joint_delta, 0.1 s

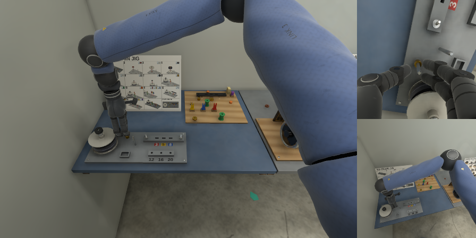R joints 110 1 -109 98 -69 19 2, 664 192 66, -3 -1 -100, -100 -8 3, 20, tips 0 -22 176, 15 21 178, -15 20 177. Torso joints 554. Base. Head -5 43. Camera 140 -9 595, 73 -7 -68, -9 -100 0

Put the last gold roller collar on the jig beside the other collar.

R542514508509495541513501t500500500i500500500m500500500 B500500500 E500501
